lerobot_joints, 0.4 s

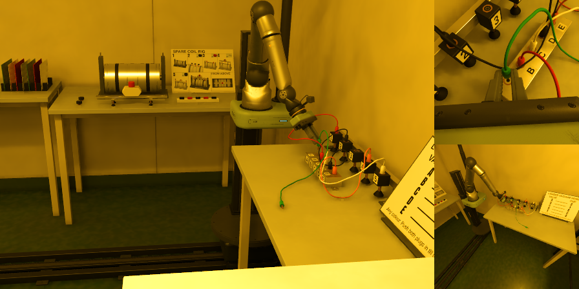R joints 15 31 24 128 -50 -19 14, 553 139 920, 54 46 -71, 65 -76 0, 13. Torso joints 524. Base. Camera 2217 -485 1545, -93 12 -35, 12 99 2
{"j1.pos": 15.5, "j2.pos": 30.6, "j3.pos": 23.9, "j4.pos": 127.5, "j5.pos": -50.5, "j6.pos": -19.3, "j7.pos": 14.5, "grip.pos": 11, "t1.pos": 524.0, "forward.pos": 0.0, "left.pos": 0.0, "turn_left.pos": 0.0}

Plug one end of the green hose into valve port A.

{"j1.pos": 13.2, "j2.pos": 31.6, "j3.pos": 21.3, "j4.pos": 127.8, "j5.pos": -46.9, "j6.pos": -21.3, "j7.pos": 11.3, "grip.pos": 0, "t1.pos": 524.0, "forward.pos": 0.1, "left.pos": -0.1, "turn_left.pos": 0.0}
